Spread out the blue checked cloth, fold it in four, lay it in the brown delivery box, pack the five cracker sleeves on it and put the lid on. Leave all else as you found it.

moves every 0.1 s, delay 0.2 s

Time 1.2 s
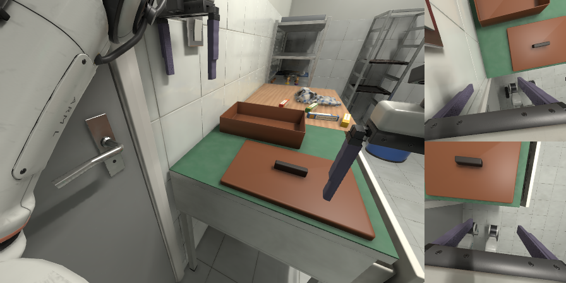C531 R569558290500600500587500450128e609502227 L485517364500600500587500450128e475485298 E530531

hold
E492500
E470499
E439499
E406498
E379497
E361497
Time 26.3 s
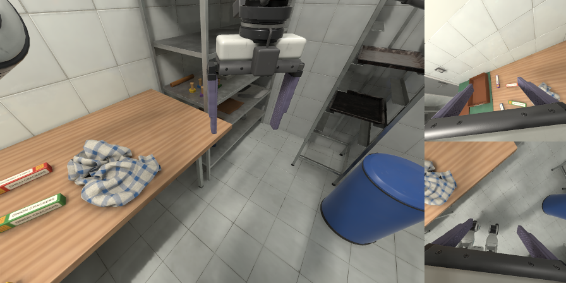C543 R518554320500600500599500511128e588498293 L375478319427565519556542572128e446502287 E494543

L523481528504507519500e497527509
L530484532502509520500e497528508
L537487535500511521500e496529507
L539491535498511522500e494531506
L527494526492506527500e485536505
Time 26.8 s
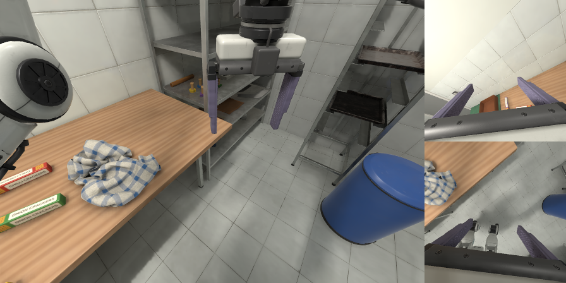C543 R518554320500600500599500511128e588498293 L387467334412533534548556568128e444516292 E494543

L495490503482492538500
L467481473473475546500
L465473453468462548500e444543491
L486471448466455547500e448542485
L514473454465452544500e449536479
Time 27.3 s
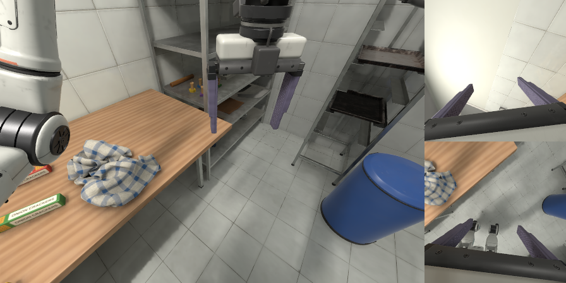C543 R518554320500600500599500511128e588498292 L388460335404478517487590542128e430536294 E494543

L536480464467450540500e449528474
L548488471472450536500e450518470
L554497477477452532500e452510467
L557507482482453530500e454502465
L557519488487454529500e457498463
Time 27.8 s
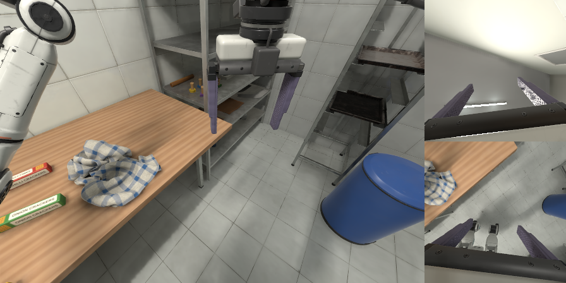C543 R518554320500600500599500511128e588498293 L402450315453414481432549445128e402555282 E494543

L554531494490455528500e460495460
L550542498492455528500e463493457
L545551499495456529500e466492453
L539560500498458530500e471489453
L532567500501461530500e475485453
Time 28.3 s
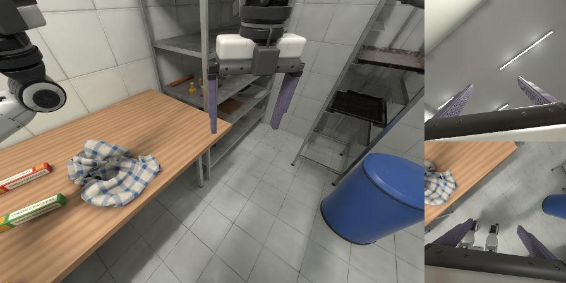C543 R518554320500600500599500511128e588498293 L432467312519402493490505401128e379554260 E494543

L525572498502463531500e479483451
L519575498502465532500e483482450
L514575510499467533500e488480457
L509560532492472528500e494485475
L506538548487480520500e499494496
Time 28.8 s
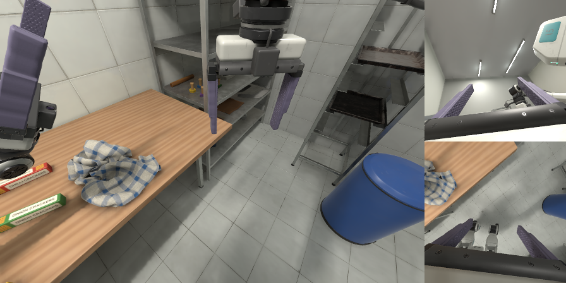C543 R518554320500600500599500511128e588498293 L447507312565428526554519418128e366547233 E494543

L505525553483486513500e501497509
L503521550481488509500e502497513
L503520545481490508500e502497514
L503522539480492508500e502494514
L503524533480493509500e502493513
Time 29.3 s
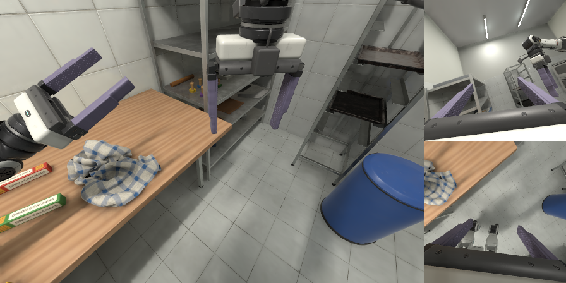C543 R518554320500600500599500511128e588498293 L450526337568463564572519434128e365542230 E494543

L504525527481494509500e503495514
L504526521481494510500
L503527514481495510500
L503528508481497510500
L502527504481498511500
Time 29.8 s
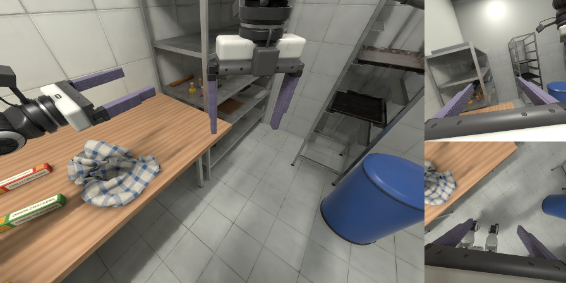C543 R518554320500600500599500511128e588498293 L452540353562502578578509438128e366540238 E494543

L502526498482499511500
L501525493483499511500
L500524489483500511500
L499522486483500512500
L498520483484501512500
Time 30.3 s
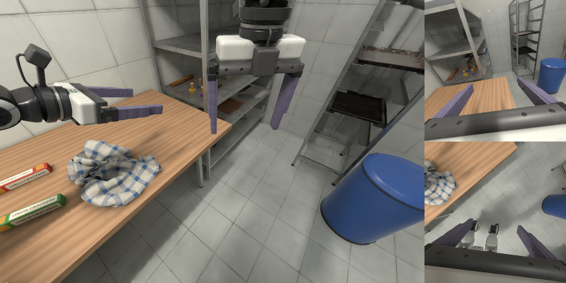C543 R518554320500600500599500511128e588498293 L453555352556540573579503438128e368534244 E494543

L496517481485501511500
L495515478485502511500e504487507
L494513477486502511500e505485507
L493511476487502511500
L492509474487502511500
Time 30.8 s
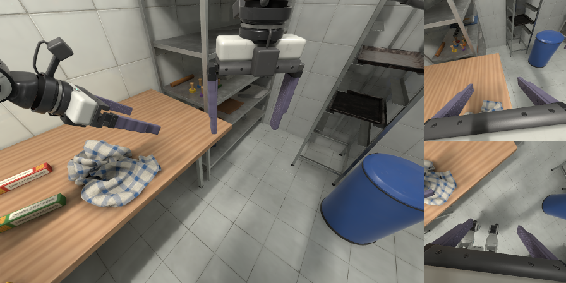C543 R518554320500600500599500511128e588498293 L451565341545570555576501436128e370529248 E494543

L491506474487503511500
L490504475488503510500
L490502476489502510500e504488504
L489501476489502510500e505488505
L489500476490503509500e504489503
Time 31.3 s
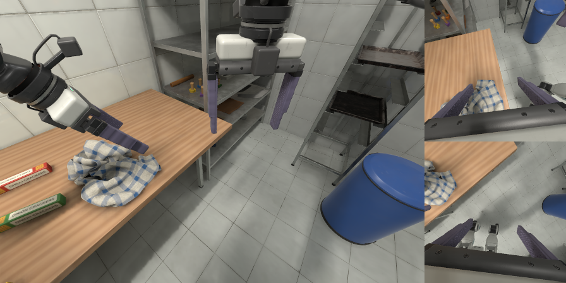C543 R518554320500600500599500511128e587498293 L446568329533587537574501432128e372523251 E494543

L489499477491503508500
L489497479491502508500
L490497480492502508500
L491496482493502507500
L491495483493502507500
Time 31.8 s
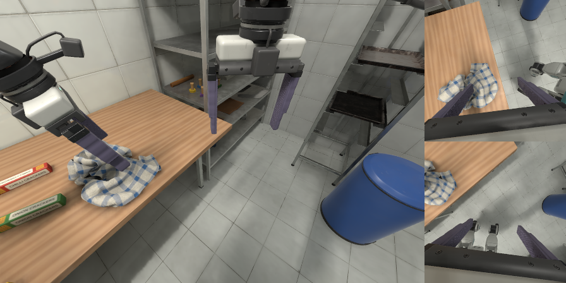C543 R518554320500600500599500511128e588498293 L440568316518597519570501429128e374518253 E494543

L491495485494502506500
L492496487495502505500e503492500
L493496488495501505500
L494496490496501504500
L494496491496501503500
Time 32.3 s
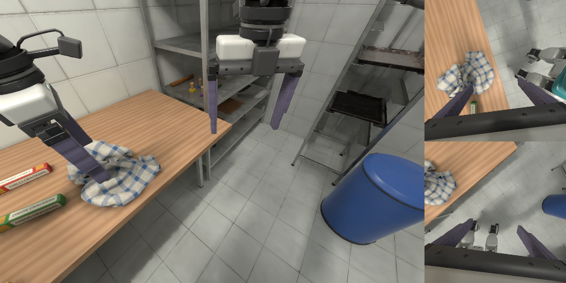C543 R518554320500600500599500511128e588498293 L435565306506600506567500426128e376514253 E494543

L495497493497501503500
L497498495498501502500
L498499497
L499499499499500501500
hold
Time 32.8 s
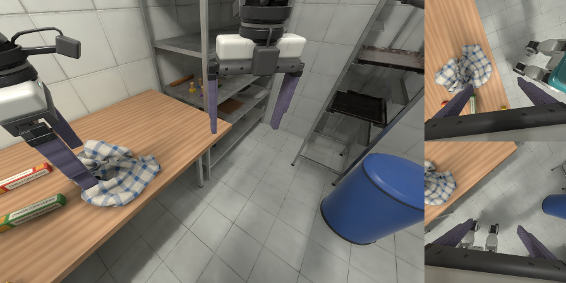C543 R518554320500600500599500511128e587498293 L432563302501600500566500425128e377512254 E494543

hold
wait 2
R499500500
R497501498499500502500
R492502494497501505500
R488503490495501507500e505503500
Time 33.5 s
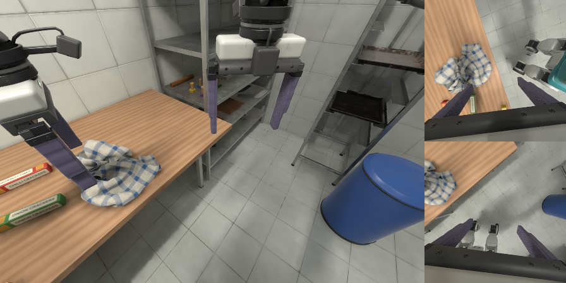C543 R518554320500600500599500511128e587498293 L432563302500600500566500425128e377512254 E494543

R483503486494501510500e506504500
R478502483492502513500e508507500
R474500480490503515500e509509501
R470496477488505517500e510510501
R467490474485506520500e512512500
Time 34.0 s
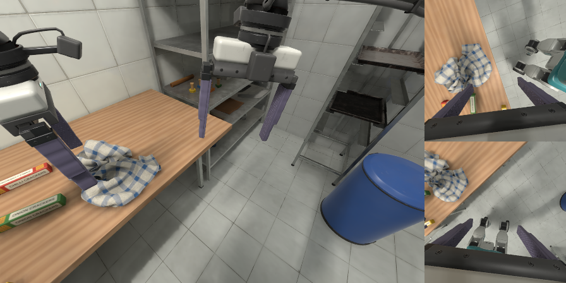C543 R510555314484598490598517508128e590500293 L432563302500600500566500425128e377512254 E494543

R465484474483508522500e514514499
R464477475481510523500e515516499
R465468477479512524500e517517498
R467460482476514525500e517517497
R471453490473516525500e518518496
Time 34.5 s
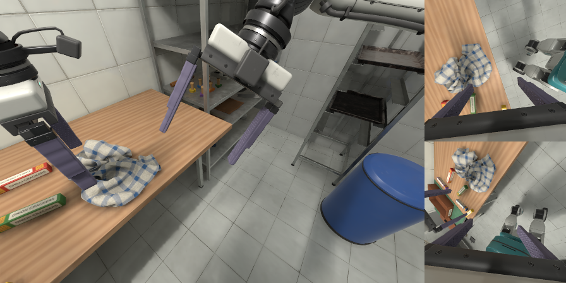C543 R492548300446579469584552485128e597507293 L432563302500600500566500425128e377512254 E494543

R476447500471519525500e518520495
R483445512468521524500e519520493
R492446525465522523500e519521492
R501451537463524521500e521521489
R510461549461525519500e518521489
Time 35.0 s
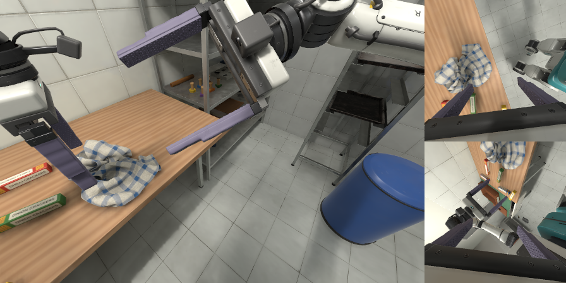C543 R477522298409526467542559431128e607516290 L432563302500600500566500425128e377512254 E494543

R517474558459526517500e517519488
R522488563458526514500e516517488
R525503563458525511500e512514490
R524515560458523508500
R520527553459522505500
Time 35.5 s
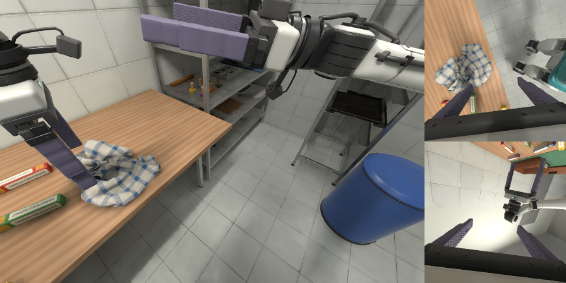C543 R482504322401485507492504400128e616526284 L432563302500600500566500425128e377512254 E494543

R518537545459521503500e497504503
R518545535458519502500e497504504
R521551526457519501500
R526554517455521501500
R532555509453524503500
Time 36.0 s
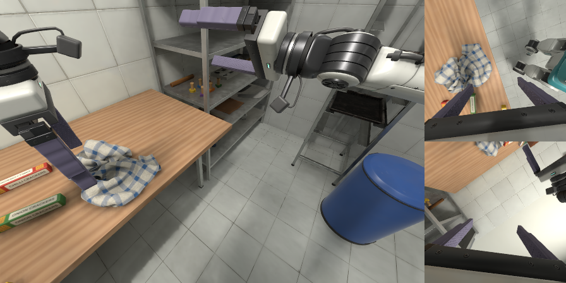C543 R495520352419506558457427447128e618529283 L432563302500600500566500425128e377512254 E494543

R538551501453527505500e499489499
R541546493455530505500e499485498
R541539485459531504500e499486498
R539533478463531503500e500486497
R539527474467530501500e500488497
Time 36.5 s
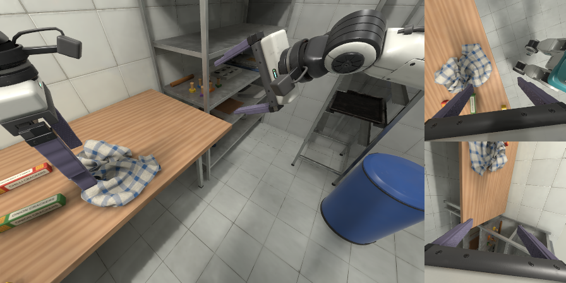C543 R513549356446557562462418542128e617524283 L432563302500600500566500425128e377512254 E494543

R537522470470529499500e500489497
R535517468473528498500e499489497
R532511467476526497500e499489497
R529507467478524496500
R526504469481522495500
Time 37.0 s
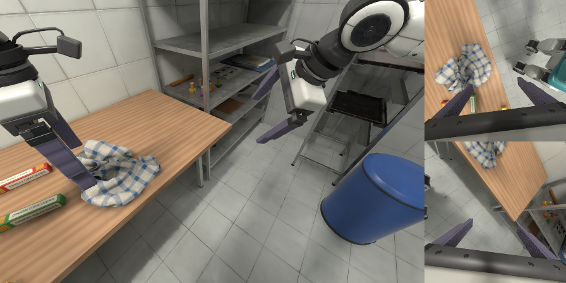C543 R534563340474588539505461592128e617518281 L432563302500600500566500425128e377512254 E494543

R523502471484520495500
R521499473486517495500
R518497476488514495500
R514497481490511495500e499492498
R511497485492509495500
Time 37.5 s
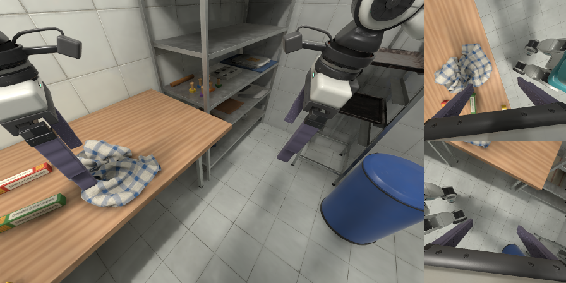C543 R548565323492599513541492591128e618515279 L432563302500600500566500425128e377512254 E494543

R508497488495507496500
R505498492497504498500
R503499497498502499500
R501500500
hold
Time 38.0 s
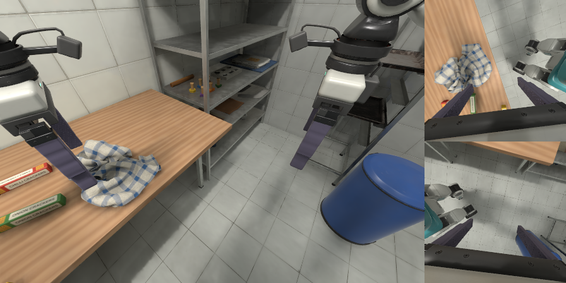C543 R554563315500600501555500583128e618513278 L432563302500600500566500425128e377512254 E494543

hold
B500500499
B500500490
B500500474
R501500500 B500500458
B500500450
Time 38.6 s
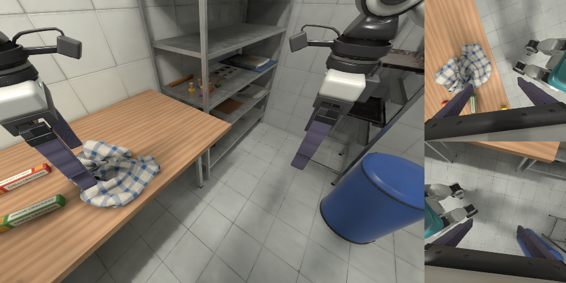C543 R554563315500600500556500583128e618512279 L432563302500600500566500425128e377512254 E494543

R501500499 L501500500 B500500453
B500500465
R499500500 B500500484
R498500501 L499500499 B506500498
B518500502
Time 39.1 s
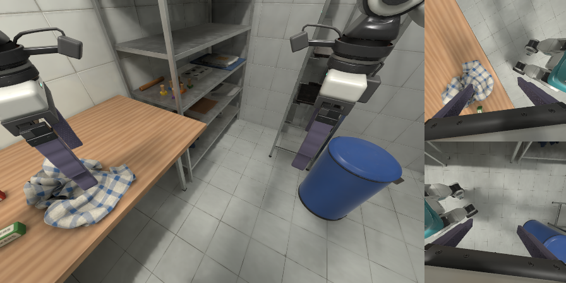C543 R554563315500600500556500583128e617513278 L432563302500600500566500425128e377512254 E494543

L499501502 B531500501
B543500500
L500501502500500500500 B552500500
B558500500
B560500500
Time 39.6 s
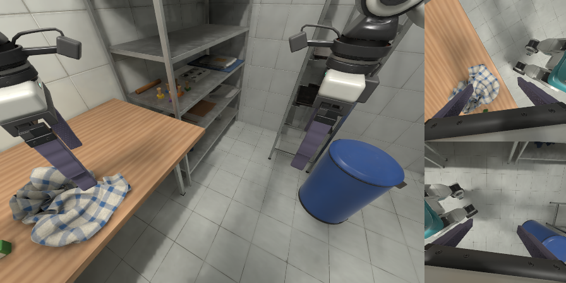C543 R554563315500600500556500583128e617513279 L432563302500600500566500425128e377512254 E494543

B560500500
B556500500
B549500500
B540500500
B529500501
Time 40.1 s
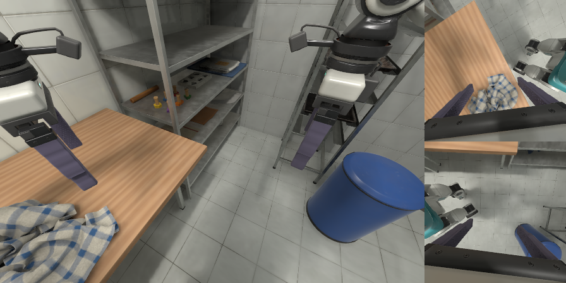C543 R554563315500600500556500583128e617512278 L432563302500600500566500425128e377512253 E494543

B516500501
L500499498 B505500502
B500500507
B502500517
B506500528
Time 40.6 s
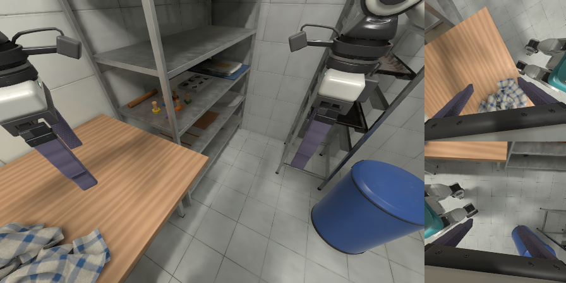C543 R554563315500600500556500583128e617512278 L432563302500600500566500425128e377512253 E494543

L499501501 B509500537
B510501545
R499500500 B512501553
L499500500 B513501560
B514500566
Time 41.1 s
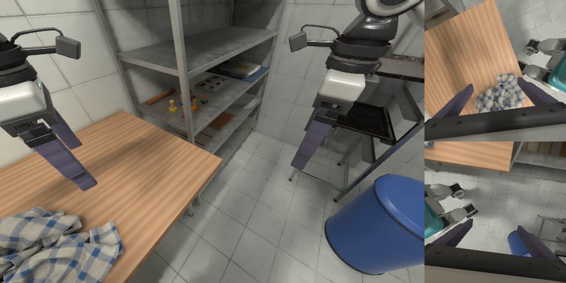C543 R554563315500600500556500583128e617512279 L432563302500600500566500425128e377512254 E494543

B515501571
L500500499 B516501575
B517501577
L499500500 B517501578
B517501578
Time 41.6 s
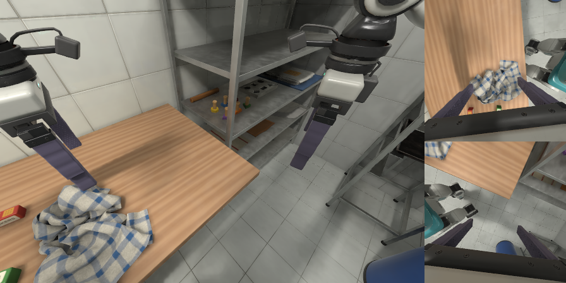C543 R554563315500600500556500583128e617512279 L432563302500600500566500425128e377512253 E494543

B516501578
B516501576
B515501572
B514501566
B513501561
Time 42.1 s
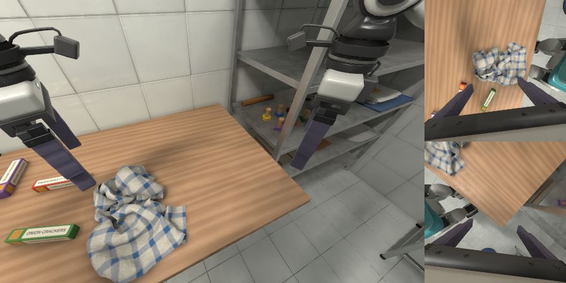C543 R554563315500600500556500583128e617512279 L432563302500600500566500425128e377512253 E494543

B512501555
B510501547
L501500500 B508500538
B507500530
B505500520
